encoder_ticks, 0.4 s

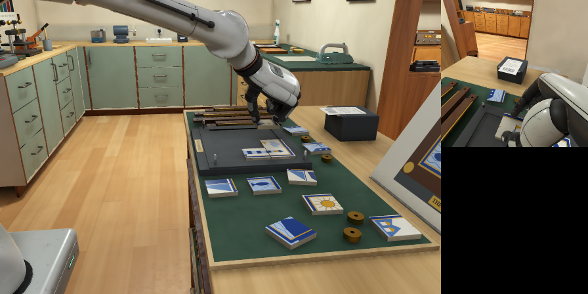R joints -19 9 100 14 33 5, 660 313 91, -1 50 -87, 100 1 -1, 18, tips 21 39 177, 21 94 178, 9 64 89, -15 61 79, -31 59 72. Torso joints 330. Base. Camera 421 -562 346, 12 93 -36, 99 -13 1
1827,2151,3180,2209,2421,2108,18,21,39,177,21,94,178,9,64,89,-15,61,79,-31,59,72,330,0,0,2048

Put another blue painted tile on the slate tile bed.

1822,2154,3182,2214,2401,2122,3,23,59,171,24,73,172,9,64,89,-15,61,79,-30,59,72,330,0,0,2048
